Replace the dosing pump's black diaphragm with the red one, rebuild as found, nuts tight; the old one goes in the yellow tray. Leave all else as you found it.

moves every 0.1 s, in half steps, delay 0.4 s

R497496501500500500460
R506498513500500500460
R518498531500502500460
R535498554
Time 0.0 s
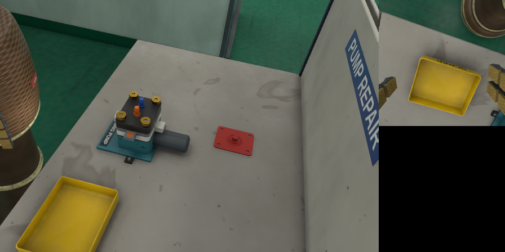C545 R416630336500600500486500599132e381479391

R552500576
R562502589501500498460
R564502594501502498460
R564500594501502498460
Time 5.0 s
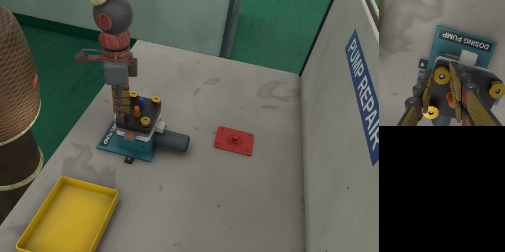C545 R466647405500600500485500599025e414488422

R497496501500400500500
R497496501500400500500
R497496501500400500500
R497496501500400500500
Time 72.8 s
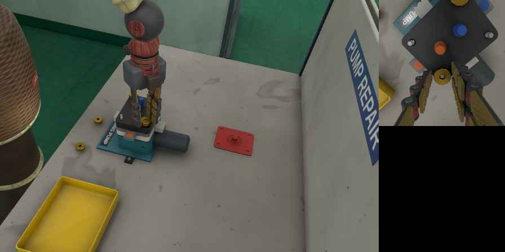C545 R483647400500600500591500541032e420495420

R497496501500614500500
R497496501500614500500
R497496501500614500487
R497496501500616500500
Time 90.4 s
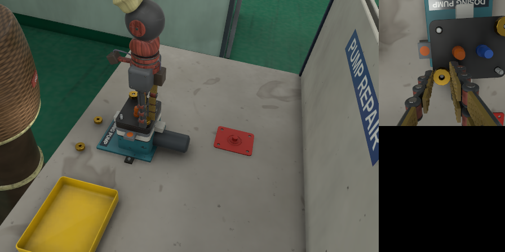C545 R483646401500600500515500599025e419496421

R497494501500386500500
R497494501500386500500
R497494501500386500500
R497494501500386500500
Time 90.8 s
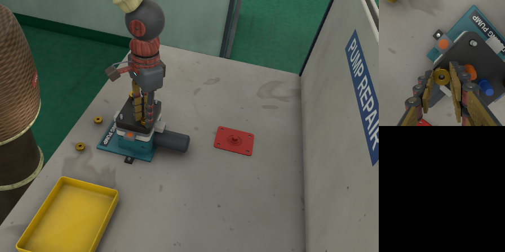C545 R483646401500600500438500579025e419495421

R497494501500388500500
R497492501500388500500
R497492501500386500500
R499494502500394500500
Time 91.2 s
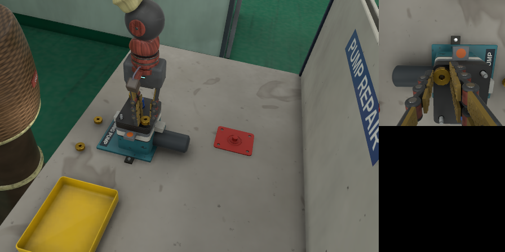C545 R483646401500600500400500498025e419495421

R499496502500432500500
R497496501500474500500
hold
hold
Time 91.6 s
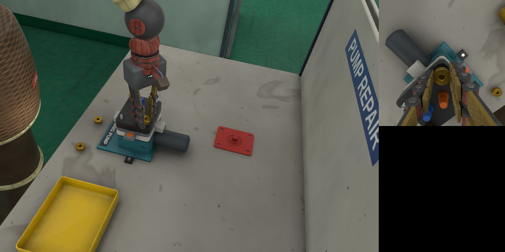C545 R483646400500600500426500433025e419495421

R497476503
R497458503500502500500
R499450502500514500500
R490458505500530500500
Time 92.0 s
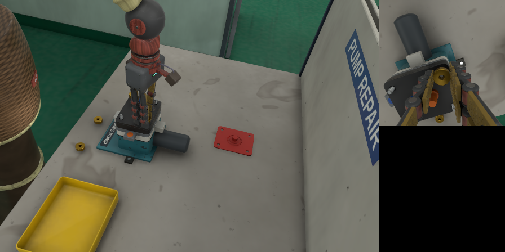C545 R483646400500600500449500414025e419495421

R455470517500538500500
R413486530500538500500
R390494539500538500500
R388498540501538503500
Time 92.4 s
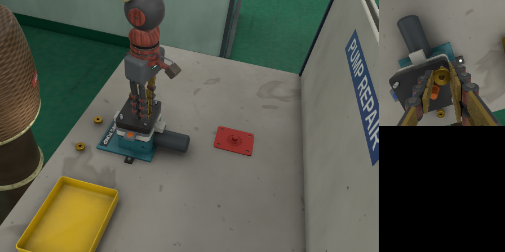C545 R483638401500600500444500417025e415490422

R393508537501538503500
R401524534499538502500
R411544530499538502500
R423562526502538501500
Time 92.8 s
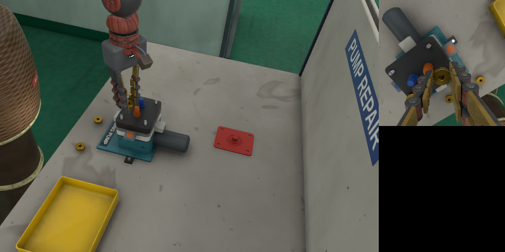C545 R468636405501600500425501434025e406484425

R443580519502538501500
R459594512500538500500
R476602506500538500500
R488602504500538500500
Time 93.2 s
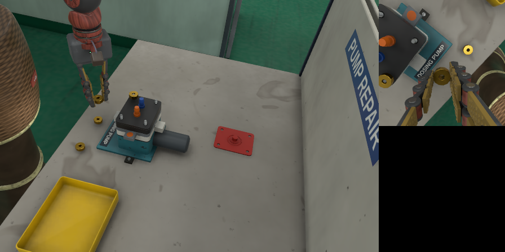C545 R445643413500600500408500460025e399482427

R495586502500538500500
R497568501498538499500
R498542499499538497500
R497526501498534499500
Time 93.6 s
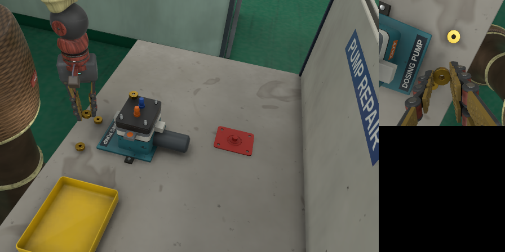C545 R438664415500600501401500487025e412497423

R497508501498522499500
R497502501500508500500
hold
hold
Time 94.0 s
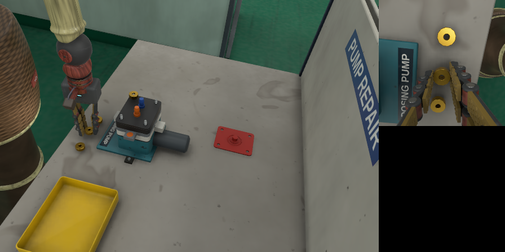C545 R438677415500600500401500515025e419506421

hold
R499498502500500500510
R499498502501500498509
hold
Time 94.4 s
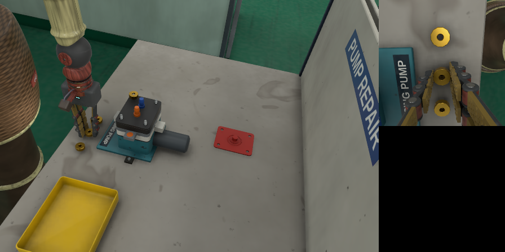C545 R438678415500600500402500521025e419507421

hold
R498498499
hold
R498494499
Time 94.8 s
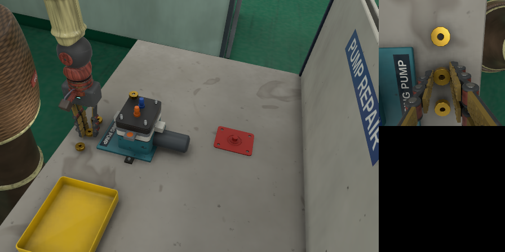C545 R438678415500600500402500522025e419506421

R497478501
R497460501500502500500
R497440501500514500500
R497428501500530500500
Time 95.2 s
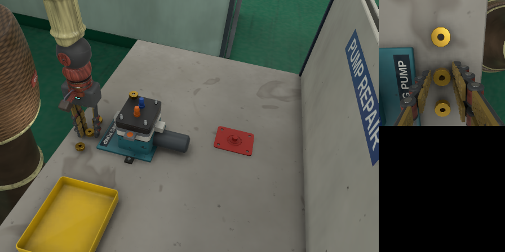C545 R438678415500600500402500522034e419507421

R499422502500538500500
R501424503499538502500
R507424503499538502500
R515426506502538501500
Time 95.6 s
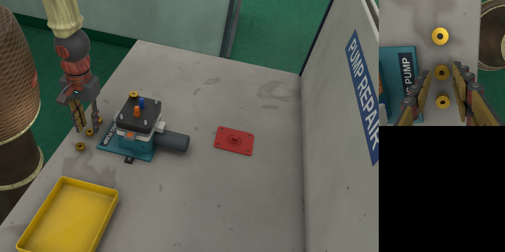C545 R438669415501600500404501528034e412497423

R522430509502538501500
R532434512500540500500
R543442517499538502500
R552452520502538501500
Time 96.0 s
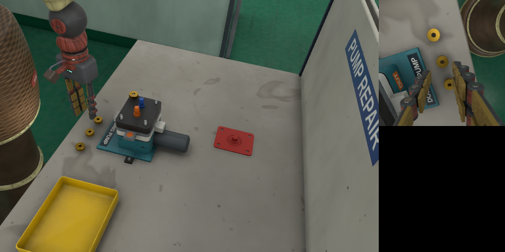C545 R439654416501600499416501554034e403485427

R560464522502538501500
R564472523500538500500
R566482524500538500500
R565490526500538500500
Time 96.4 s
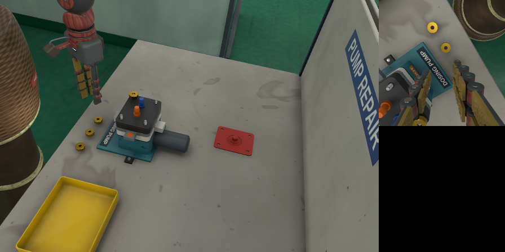C545 R447641419500600499434501575034e399479431

R566500524501538498500
R558508521501538498500
R535518514501538498500
R511522504501536498500
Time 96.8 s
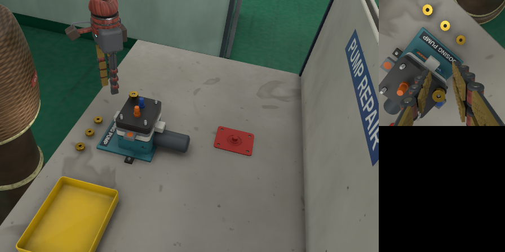C545 R461636424500600499457500590034e404481434

R496514499501524498500
R494502498
hold
R497498501
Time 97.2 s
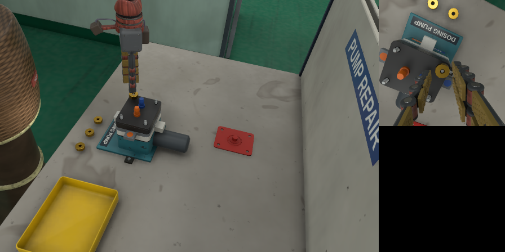C545 R471639428500600499484500599034e411485435

hold
hold
R498498499
R499498497
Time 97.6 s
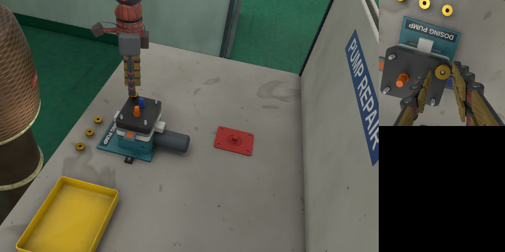C545 R471641427500600500491500600034e411485435

hold
hold
hold
R499508502500504500500
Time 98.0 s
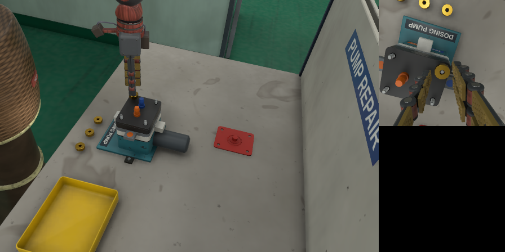C545 R471641427500600500491500600034e411486435

R499520502500508500500
R499520502
R499514502
R498510499
R496508500
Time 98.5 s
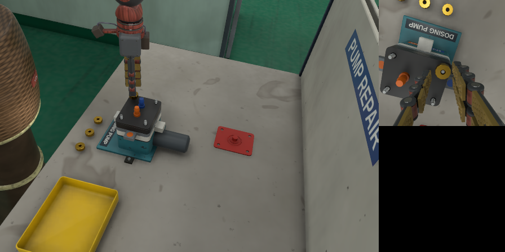C545 R471642427500600500492500600034e412486435

R498504499
hold
hold
R497496501500500500480
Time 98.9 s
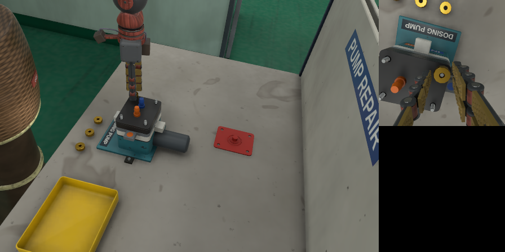C545 R471646427500600500494500600034e414489435

hold
hold
hold
hold
hold
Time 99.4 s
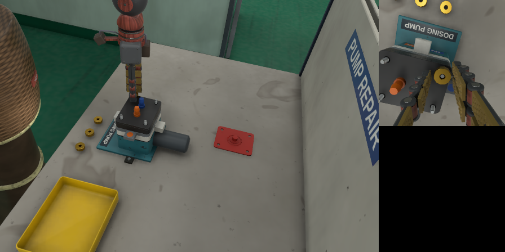C545 R472647428500600500494500600034e415489435

hold
hold
hold
hold
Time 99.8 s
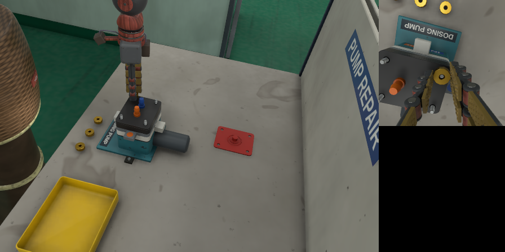C545 R471647428500600500494500600026e415489435

hold
hold
R496496499
R494496498
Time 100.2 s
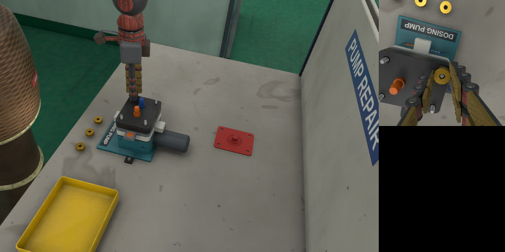C545 R472647428500600500494500600025e415489435

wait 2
R494496498500458500500
R496496499500414500500
R494496498500392500500
R494496498500390500500
R494496498500390500500
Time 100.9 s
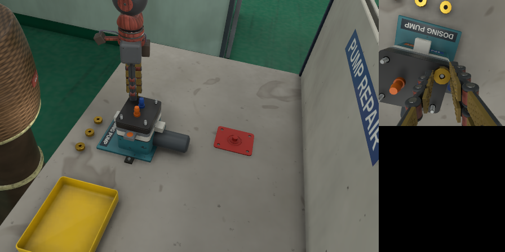C545 R472647428500600500492500600025e414489435

R494496498499390502500
R494496498499392502500
R494496498500392500500
R494496498500390500500
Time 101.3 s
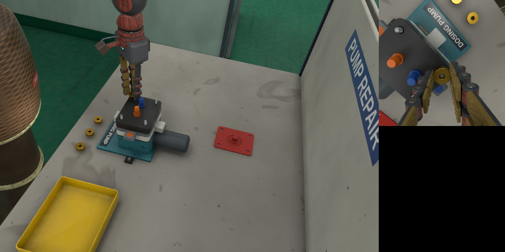C545 R472647428501600500426500567025e414489435

R496496499500390500500
R496496499498390499500
R496496499498390499500
R496496499500390500500
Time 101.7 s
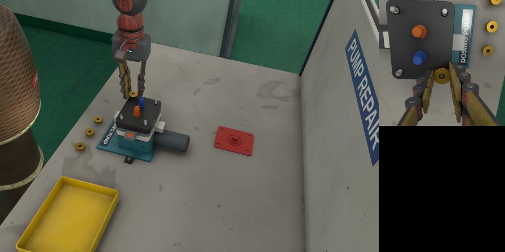C545 R472647428500600500400500506025e414489435

R496496499500398500510
R496496499500434500507
hold
hold
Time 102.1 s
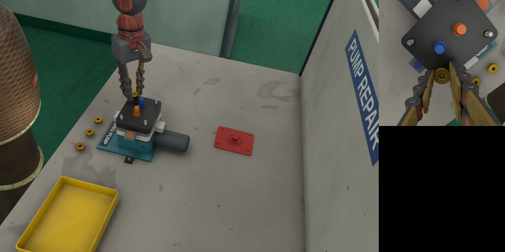C545 R471647428500600500426500433025e414489435

hold
hold
hold
hold
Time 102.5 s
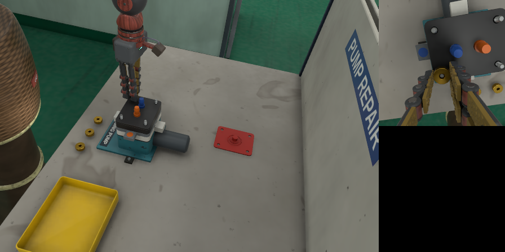C545 R471647428500600500465500406026e414489435

hold
R498496499
hold
hold
R498498499500546500500
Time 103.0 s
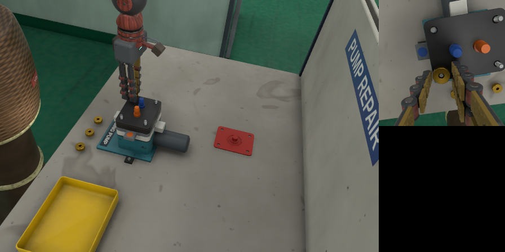C545 R471646428500600500465500406032e414489435

R498498499500592500500
R498498499500612500500
R498496499500614500500
R498496499500616500500
R498496499500616500500
R497498501500614500500
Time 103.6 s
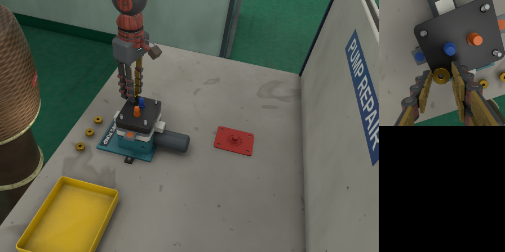C545 R471646427500600500430500428032e414489435

R497498501500614500500
R498498499500614500500
R498496499500616500500
R498496499499616502500
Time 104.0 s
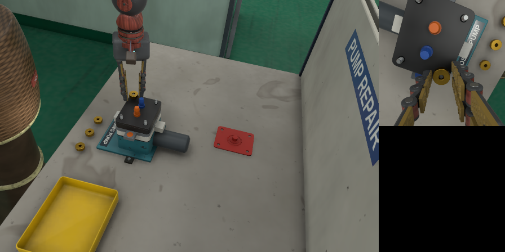C545 R471646427500600500400500493032e414489435

R498496499499614502500
R498498499500614500500
R496498500500616500500
R496498500500616500500
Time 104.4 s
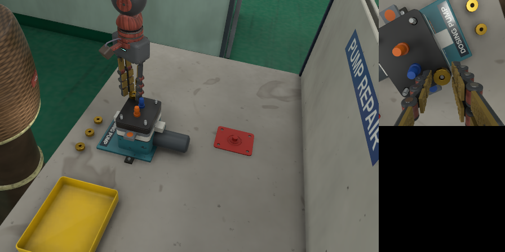C545 R471647427500600500428500569032e414489435

R498496499500614500500
R498496499500614500500
R497498501500616500500
R497498501500616500500
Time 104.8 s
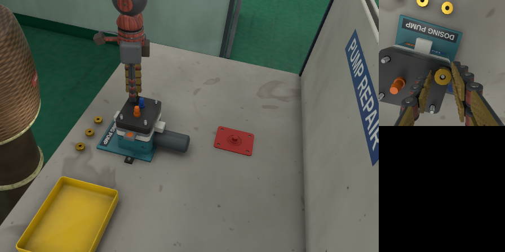C545 R471647427500600500513500599032e414489435

R497498501500614500500
R498496499500614500500
R496496499500616500500
R498496499500616500500
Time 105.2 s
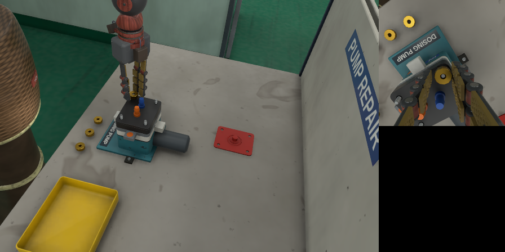C545 R471647427500600500582500557032e415489435

R497498501500614500500
R497498501500614500500
R497498501500616500487
R498496499500616500500
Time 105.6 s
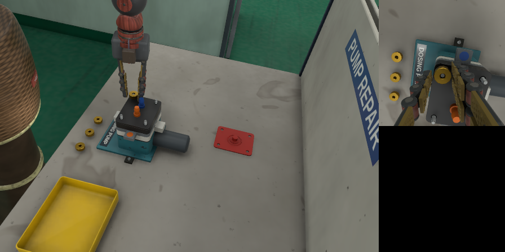C545 R471647427500600500597500477032e414489435

R498496499500606500500
R498496499500568500500
hold
R500498500498504499500
